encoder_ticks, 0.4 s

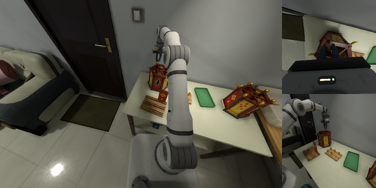R joints -3 51 48 0 81 0, 766 40 233, 1 0 -100, 6 -100 0, 17. Torso joints 462. Base. Camera 0 154 706, 62 3 -79, 5 -100 0
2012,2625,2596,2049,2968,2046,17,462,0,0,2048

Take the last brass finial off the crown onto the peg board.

2044,2532,2722,2049,2934,2055,0,462,0,0,2048
